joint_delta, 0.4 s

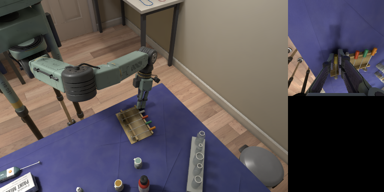R joints 5 108 -103 109 -81 94 33, 579 266 28, 14 -35 -93, 91 -34 26, 10. Torso joints 585. Base. Camera 1027 -198 802, -45 50 -74, 74 68 0

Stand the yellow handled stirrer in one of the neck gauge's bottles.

R548533543482491477526490 B500500500
